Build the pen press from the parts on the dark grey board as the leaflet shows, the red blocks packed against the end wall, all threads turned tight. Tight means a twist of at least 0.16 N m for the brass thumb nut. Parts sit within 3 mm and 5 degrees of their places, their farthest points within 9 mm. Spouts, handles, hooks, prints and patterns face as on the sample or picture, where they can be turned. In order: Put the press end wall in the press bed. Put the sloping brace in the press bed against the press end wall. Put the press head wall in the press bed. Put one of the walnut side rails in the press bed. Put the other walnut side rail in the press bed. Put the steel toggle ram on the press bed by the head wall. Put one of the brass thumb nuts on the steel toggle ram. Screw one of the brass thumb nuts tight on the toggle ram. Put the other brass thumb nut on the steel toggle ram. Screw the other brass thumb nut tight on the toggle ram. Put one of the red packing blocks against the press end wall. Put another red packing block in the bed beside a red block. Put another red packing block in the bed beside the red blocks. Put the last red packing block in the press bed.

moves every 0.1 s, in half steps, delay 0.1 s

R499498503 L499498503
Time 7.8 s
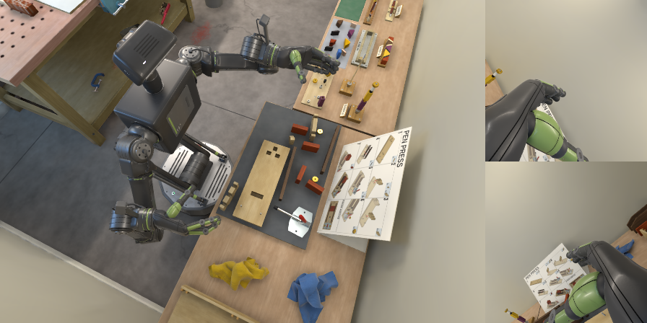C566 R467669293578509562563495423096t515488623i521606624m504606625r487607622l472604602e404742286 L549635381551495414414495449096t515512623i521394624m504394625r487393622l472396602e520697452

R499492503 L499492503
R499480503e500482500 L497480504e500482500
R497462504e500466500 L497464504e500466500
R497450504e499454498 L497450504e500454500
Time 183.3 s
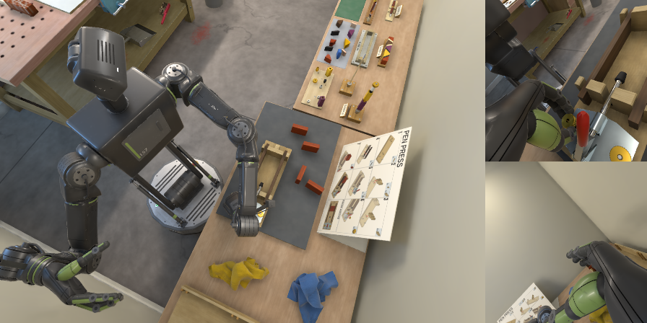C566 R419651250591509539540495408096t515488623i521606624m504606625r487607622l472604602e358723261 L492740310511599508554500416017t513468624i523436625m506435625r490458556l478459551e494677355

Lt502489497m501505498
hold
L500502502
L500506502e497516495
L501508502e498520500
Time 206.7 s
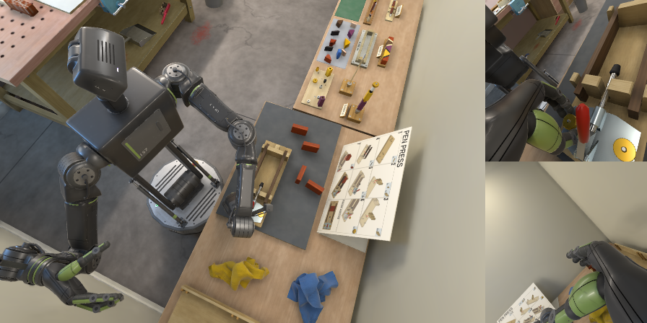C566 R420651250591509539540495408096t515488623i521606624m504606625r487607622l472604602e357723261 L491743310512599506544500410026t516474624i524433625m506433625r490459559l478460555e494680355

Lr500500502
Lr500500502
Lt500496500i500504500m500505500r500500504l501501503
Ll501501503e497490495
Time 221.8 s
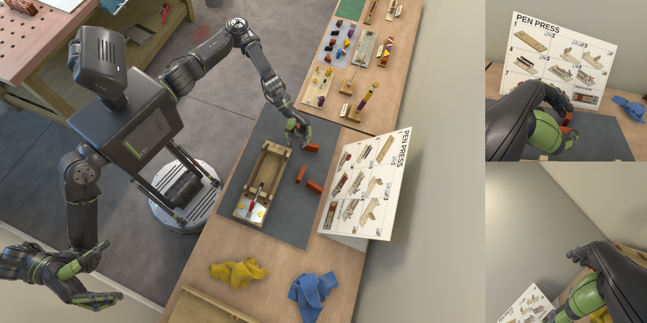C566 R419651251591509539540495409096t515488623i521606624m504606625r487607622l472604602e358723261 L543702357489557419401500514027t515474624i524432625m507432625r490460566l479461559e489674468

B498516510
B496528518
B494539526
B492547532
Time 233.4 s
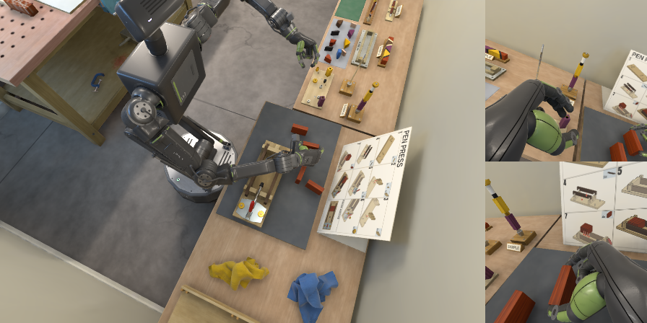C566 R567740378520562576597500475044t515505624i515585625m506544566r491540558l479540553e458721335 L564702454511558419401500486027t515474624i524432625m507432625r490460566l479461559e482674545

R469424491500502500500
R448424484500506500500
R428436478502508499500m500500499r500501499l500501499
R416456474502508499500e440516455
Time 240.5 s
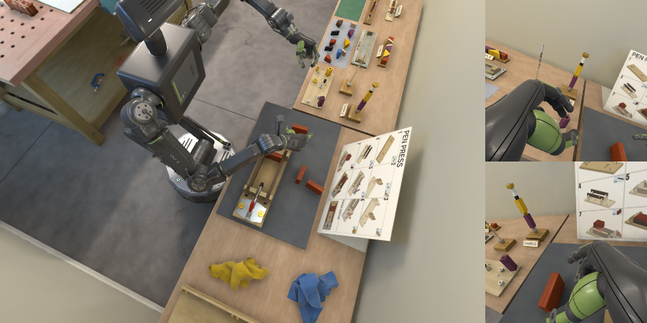C566 R554732390525562574595500469060t515496624i515598625m506544574r490540565l479539559e451727333 L564702454511558419401500486027t515474624i524432625m507432625r490460566l479461559e482674545

R510528536t500506501i500494501m500500499r500500499l500500499
R508524528t500499500i501500500m500500501r500500501l500500501
R505518520t500504500i500494500m500500499r500500499l500500499
R502510511t501509500i501491500m500500497r500500497l500500497
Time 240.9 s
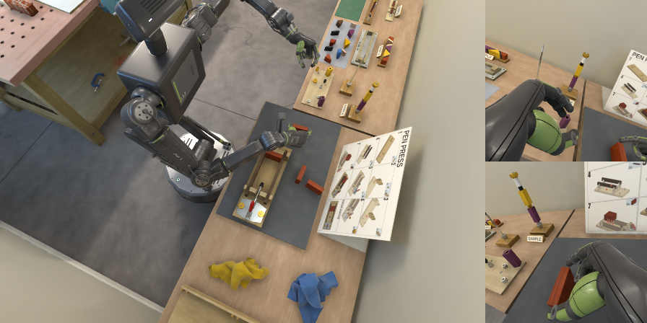C566 R557738398524562575595500470051t515501625i515591626m506544574r490540565l479539559e453729338 L564702454511558419401500486027t515474624i524432625m507432625r490460566l479461559e482674545

Rt501512500i501489500l501500497
Rt500496499i500504499m500500502r500500502l500500502
Rt499500500i500499500m500500502r500500502l500500502
Rt500505500i500494500m500500498r500501498l500501499
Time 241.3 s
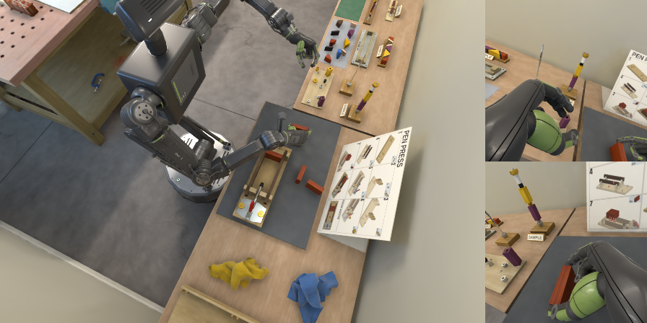C566 R557739400524562575595500470047t515504625i515588626m506544573r490540564l479539558e453729340 L564702454511558419401500486027t515474624i524432625m507432625r490460566l479461559e482674545

Rt500512500i500487500r500500497
Rt501512500m500500497r500500497
Rt501512499i501488499m500500497r500500497l500500498
Ri501487499m500500497l500500498
Rt500513499m500500497r500500497l500501498
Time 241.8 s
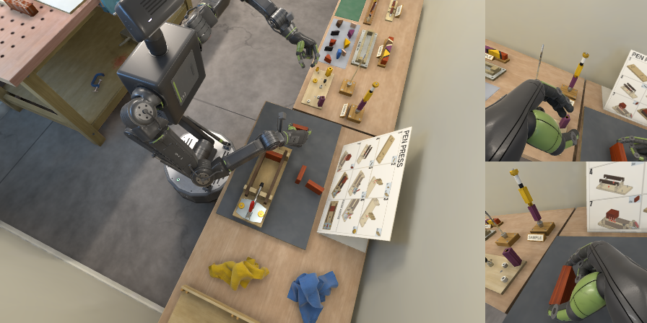C566 R557739399524562575595500470044t515506625i515586626m506544569r491540561l479540556e453729340 L564702454511558419401500486027t515474624i524432625m507432625r490460566l479461559e482674545

R497492499t500513500m500500497r499501497l500501498
R496472498
R494446494m500500497l500501498
R487424487m500501498r500501498l500501498
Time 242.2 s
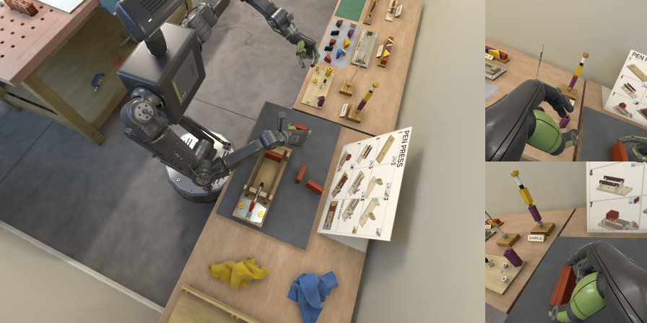C566 R557737399524562575595500470044t515505624i515585626m506544565r490541558l478541553e453728339 L564702454511558419401500486027t515474624i524432625m507432625r490460566l479461559e482674545

R477410477500502500500
R463416462500504500500
R452430445500504500500
R443450434500504500500
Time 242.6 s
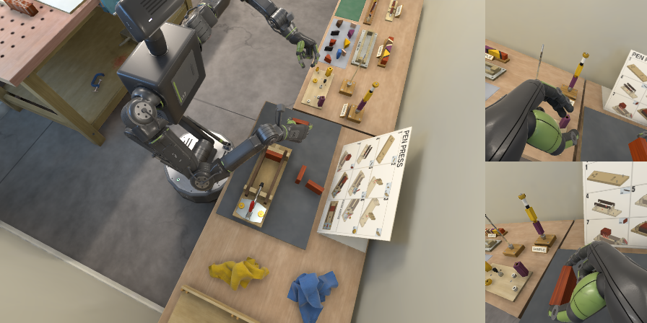C566 R553720394526562574595499468045t515505625i515585626m506545563r490542556l478542551e454723332 L564702454511558419401500486027t515474624i524432625m507432625r490460566l479461559e482674545

R435466427500504500500
R433484424500504500500e433502447
R433496424e424504452
R433508424500502500500
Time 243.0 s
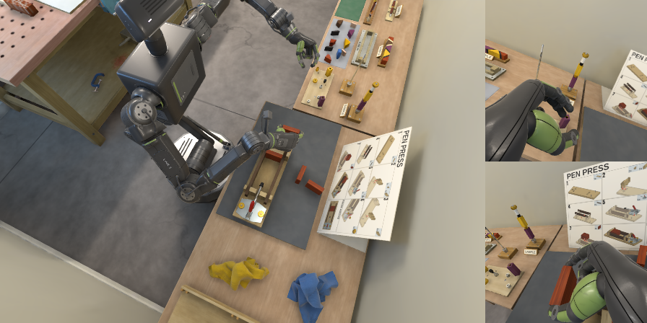C566 R540713378529562573593499464045t515505625i515585626m506545563r490542556l478542551e442722320 L564702454511558419401500486027t515474624i524432625m507432625r490460566l479461559e482674545

R436514424500504500500
R445526435
R456534450500502500500
R471538468
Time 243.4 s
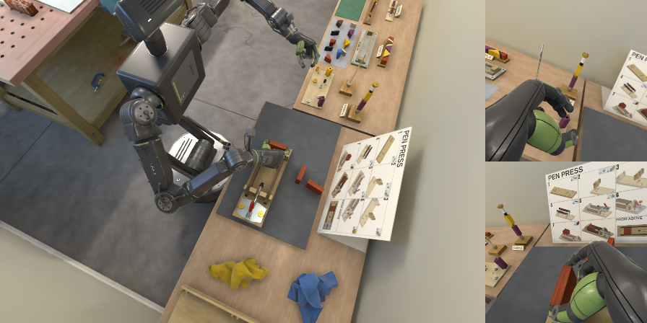C566 R528716364531562572592499462045t515505625i515585626m506545563r490542556l478542551e424721311 L564702454511558419401500486027t515474624i524432625m507432625r490460566l479461559e482674545

R485532483
R494520494
hold
hold
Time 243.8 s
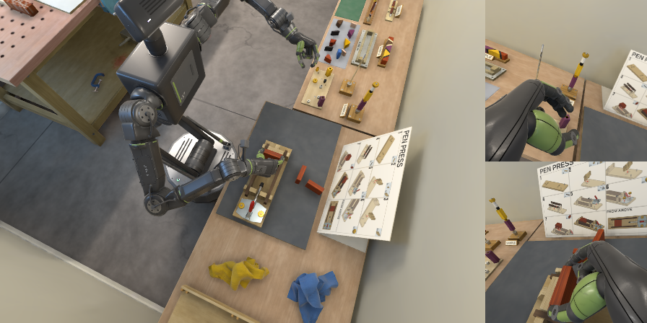C566 R523723358531562572592499461045t515505625i515585626m506545563r490542556l478542551e417722309 L564702454511558419401500486027t515474624i524432625m507432625r490460566l479461559e482674545

hold
R504502500505500511500
R510508501508502521500
R509510499505502516500
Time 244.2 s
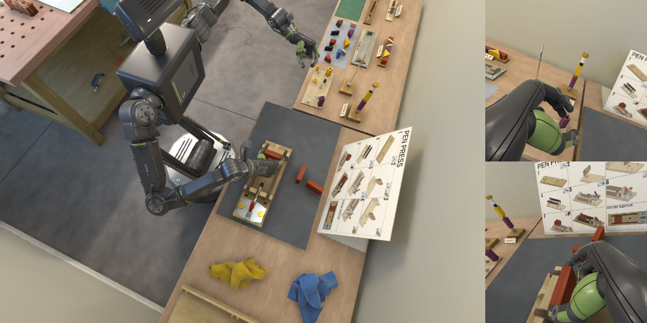C566 R524724358528562573592505461045t515505625i515585626m506545563r490542556l478542551e418721309 L563702454511558419401500486027t515474624i524432625m507432625r490460566l479461559e482673545

R503512498
R502508496
R502504496499500498500
R497502499495500489500
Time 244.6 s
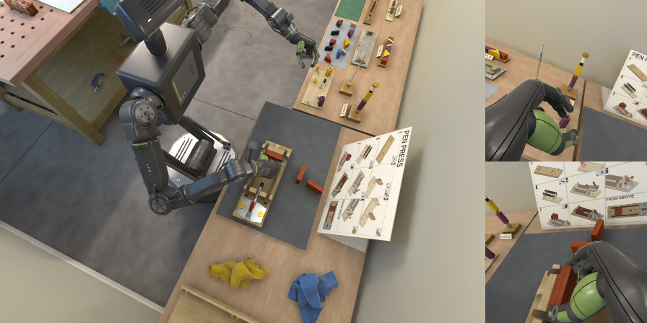C566 R526727358525563574591510461045t515505625i515585626m506545563r490542556l478542551e421721310 L564702454511558419401500486027t515474624i524432625m507432625r490460566l479461559e482674545

R490508503492500479500
R490510503493500485500
R494508501
R497506499
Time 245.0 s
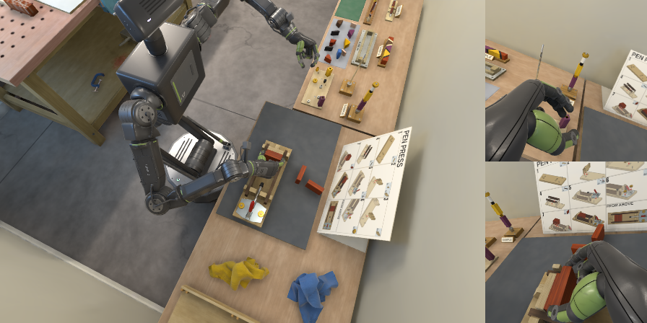C566 R525729358531563571592500461045t515505625i515585626m506545563r490542556l478542551e417723311 L563702454511558419401500486027t515474624i524432625m507432625r490460566l479461559e482674545

hold
R497498499
hold
R497500499
R497510499498500501500
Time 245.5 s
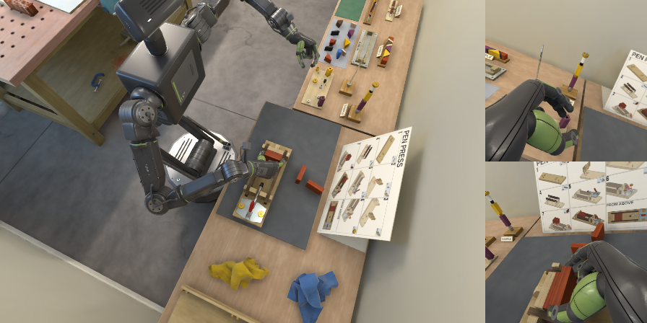C566 R525730358531563571592500461045t515505625i515585626m506545563r490542556l478542551e417723311 L564702454511558419401500486027t515474624i524432625m507432625r490460566l479461559e482673545

R497522502497498502500
R497522502
R498518501
R499512503
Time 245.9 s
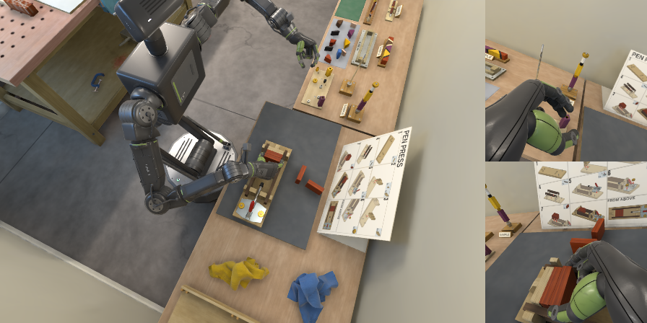C566 R524734359530564571592500461045t515505625i515585626m506545563r490542556l478542551e416724311 L564702454511558419401500486027t515474624i524432625m507432625r490460566l479461559e482673545

R501506506
R502500508
R501500506
hold
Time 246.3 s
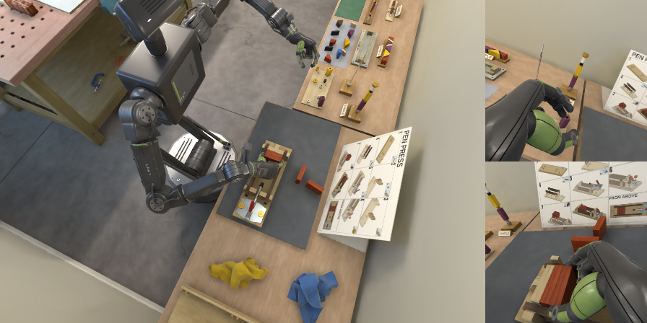C566 R525735360530564570592500461045t514505624i515585626m506545563r490542556l478542551e416725312 L564702454511558419401500486027t515474624i524432625m507432625r490460566l479461559e482673545

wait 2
Rt501511500i501491500r500501500
R497498502t500504500i500497500
R496498500t500499500i500501500r500499500
R496498500t500496500i500503500r500499500
Rt500495500i500504500
Rt500490500i500512500m500499505r500499504l501498502
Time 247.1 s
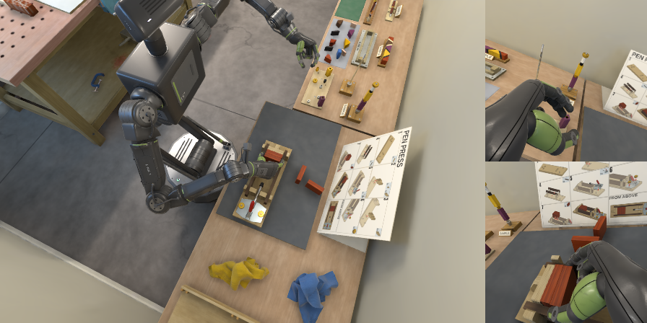C566 R525735360530564571592500461049t514502624i515588626m506545563r490542556l478542551e416725312 L564702454511558419401500486027t515474624i524432625m507432625r490460566l479461559e482674545

R495492496t501495500i500510500m500498507l500499503
R493486488m500499507r500499507l500499504e496498498
R489474478m500500506l500499503
R484462470i500499500r500499503l501497504
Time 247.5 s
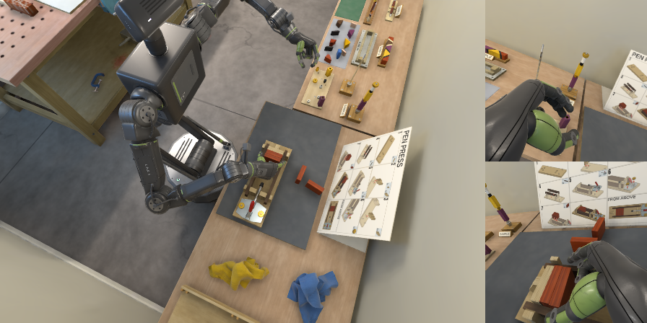C566 R524734359530564571592500461059t515496625i515598626m506543571r490540562l478541555e416725312 L564702454511558419401500486027t515474624i524432625m507432625r490460566l479461559e482674545

R482452462r500500502l501498503
R483450461500504500500m500500501r500500502
R502460476497518502500l500500501
R522472494491534505500r500500501l500500501
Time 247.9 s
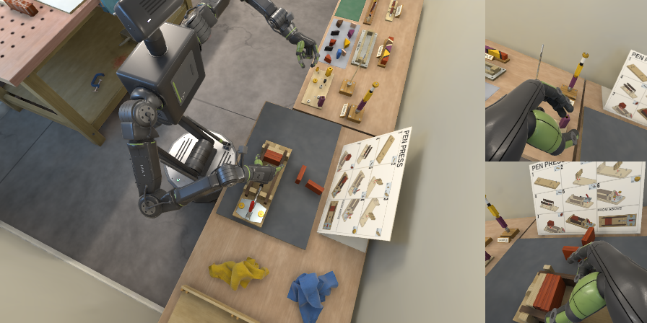C566 R521725352530564570592500460059t515496624i515597626m506543574r490540565l479538558e413719307 L564702454511558419401500486027t515474624i524432625m507432625r490460566l479461559e482674545

R529484506490548506500
R529490506488556507500l500501501
R528494504489558509500
R528494504490558511500
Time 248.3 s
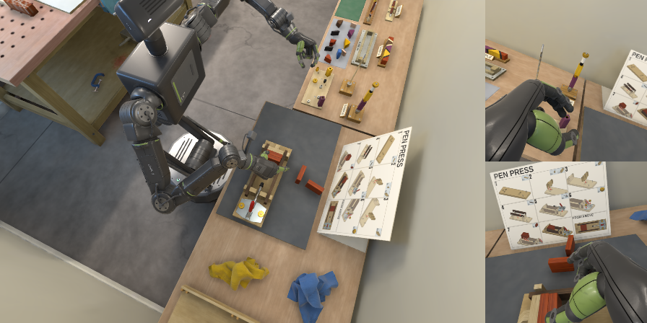C566 R528721350550571549570500429059t515496624i515597626m506543574r490540566l478539559e423723312 L564702454511558419401500486027t515474624i524432625m507432625r490460566l479461559e482674545

R525496506491556512500e591460511
R524498504493552511500e589414481
R524498497494554513500e590414495
R527498498497558514500e595436526
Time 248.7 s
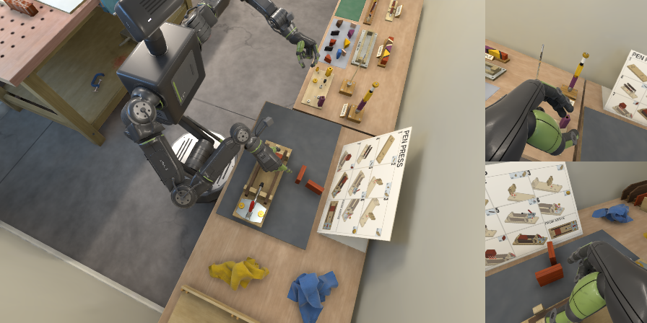C566 R535721351559578523536500407059t515496624i515597626m506543574r490540566l478539560e441716315 L564702454511558419401500486027t515474624i524432625m507432625r490460566l479461559e482673545

R529498501498558515500e595440545
R529502501499558514500e589436551
R530504503502558515500e586404549
R528508500502558515500e575390550
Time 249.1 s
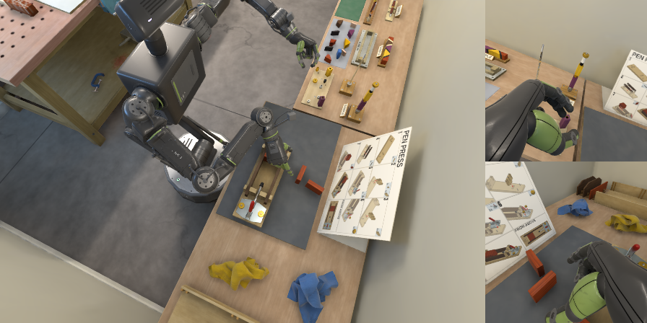C566 R541722351554584497494500400059t515496624i515597626m506543574r490540566l478539560e462701323 L564702454511558419401500486027t515474624i524432625m507432625r490460566l479461559e482674545

R528510492503554512500e562414560
R527520491503542510500e543458560
R519520493503526505500e527484544
hold
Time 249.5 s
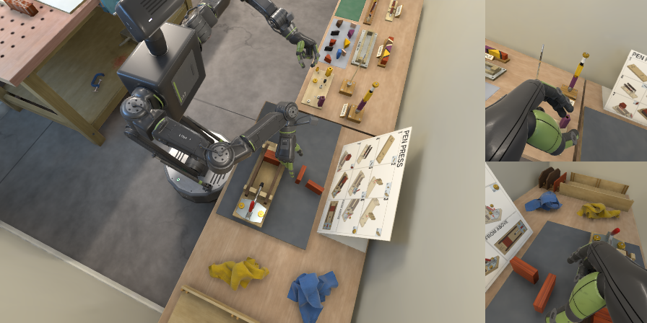C566 R547726349542589481460499409059t515496624i515597626m506543574r490540566l478539560e475684335 L564702454511558419401500486027t515474624i524432625m507432625r490460566l479461559e482674545

R499500498
hold
R497498499500500500500
R502510496
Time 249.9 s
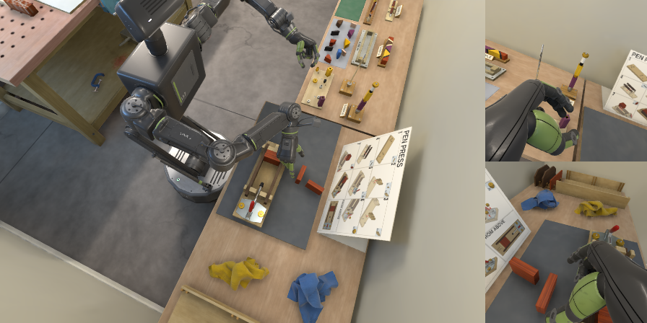C566 R548726349542589480458500409059t515496624i515597626m506543574r490540566l478539560e476684337 L563702454511558419401500486027t515474624i524432625m507432625r490460566l479461559e482674545

R512528493e503496510
R517542490e507494515
R519542489501500497500e509502518
R517538490e510506520
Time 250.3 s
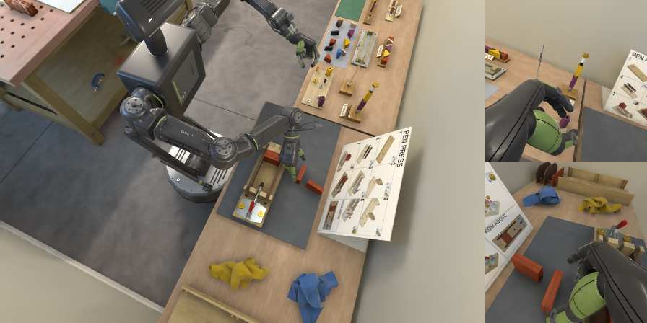C566 R551733348542589480458499409059t515496624i515597626m506543574r490540566l478539560e477683339 L564702454511558419401500486027t515474624i524432625m507432625r490460566l479461559e482674545

R512530493
R507518496
hold
hold
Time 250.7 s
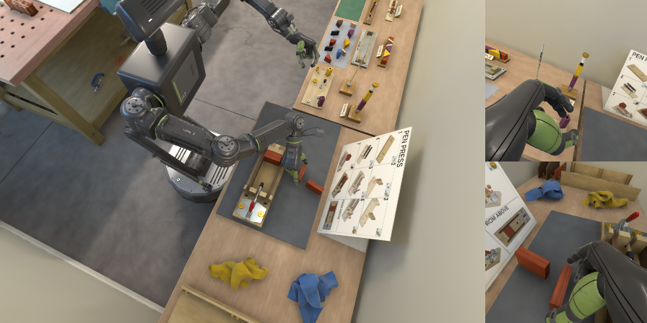C566 R554739346542588480458500409059t515496624i515597626m506543574r490540566l478539560e478685342 L564702454511558419401500486027t515474624i524432625m507432625r490460566l479461559e482674545

Rt500501500
Rt500505500i500496500
hold
Rt500504500i500496500
Rt500504500i500496500
Rt500504500i500496500
Rt500504500i500496500
Rt500504500i500496500
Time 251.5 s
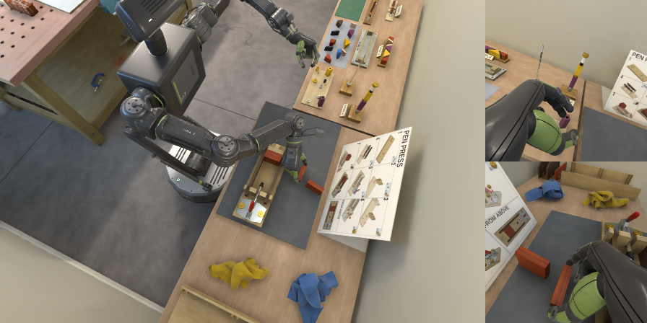C566 R554739346542588480458500409047t515504625i515590626m506543574r490540566l478539560e478685342 L564702454511558419401500486027t515474624i524432625m507432625r490460566l479461559e482674545

Rt500504500i500496500
Rt500501500i500499500
Rt500506500i500494500m500500499r500501499l501500499
Rt500512500i501488500m500500497r500500497l501500497
Rt500515500i501486500
Rt501516499i501485499m500500497r500500497l501500497
Rm500500497r500500497l500500498
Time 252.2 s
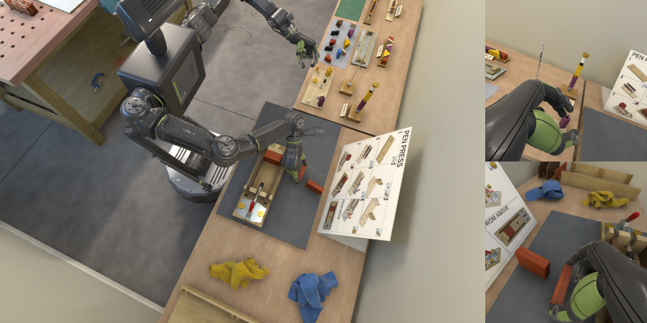C566 R554739346542588480458500409043t515507625i515587625m506543571r490540563l479539557e478685342 L564702454511558419401500486027t515474624i524432625m507432625r490460566l479461559e482674545

Rm500500497r500500497l500500498
Rm500500497r500500497l500500498
hold
Rm500500497r500501498l500501498
R496482498500496500500
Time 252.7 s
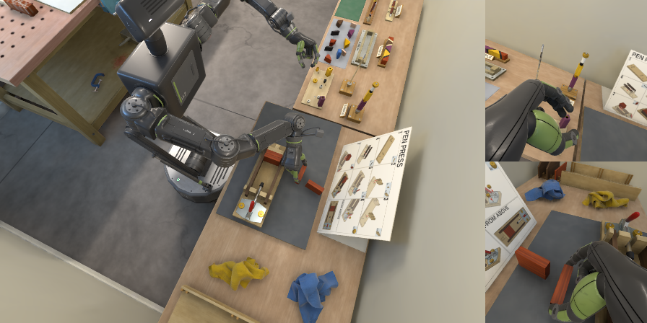C566 R554739346542588480458500409043t515507624i515587625m506543567r491540559l479539554e478685342 L564702454511558419401500486027t515474624i524432625m507432625r490460566l479461559e482674545

R495458499500490500500m500500497r499501498l500501498
R490444499500476500500
R486444499500460500500
R481452500502452499500m500502499r500502499l500501499
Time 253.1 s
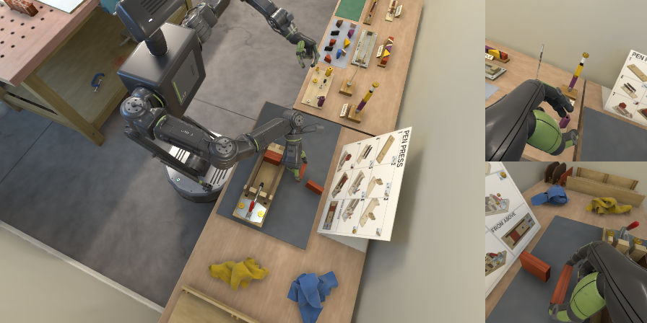C566 R553732347544588484466500406043t515507624i515587625m506543564r490541557l479541552e477681337 L564702454511558419401500486027t515474624i524432625m507432625r490460566l479461559e482674545

R478458502502450499500
R474462504500450500500
R470466504500448500500
R465472505502448499500
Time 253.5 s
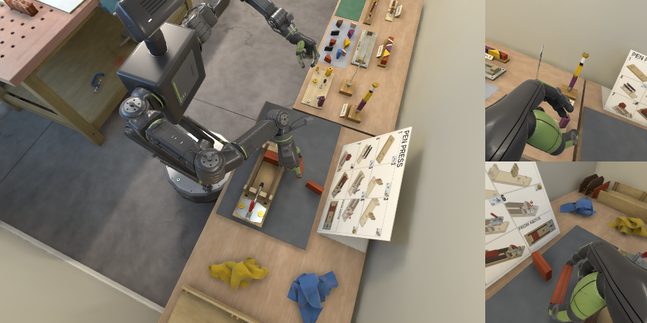C566 R549723348547588501502500400044t515507624i515587625m506545563r490543556l478542551e468674322 L564702454511558419401500486027t515474624i524432625m507432625r490460566l479461559e482674545

R464476506502450499500
R460482508502450499500
R460486508501448497500
R460490508501448497500
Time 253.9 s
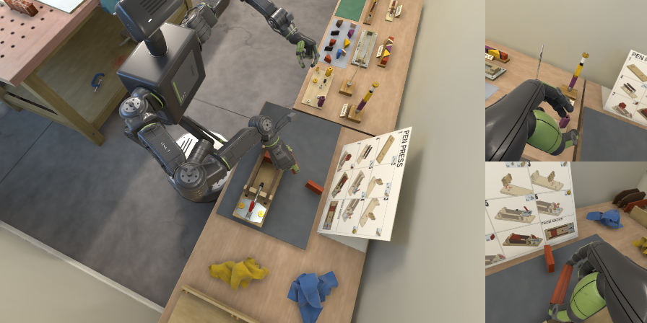C566 R542718350543588518540500408044t515507624i515587625m506545563r490543556l478542551e455671310 L564702454511558419401500486027t515474624i524432625m507432625r490460566l479461559e482674545

R459494509500450500500
R459496509500450500500
R460498508502450499500
R459504509502450499500
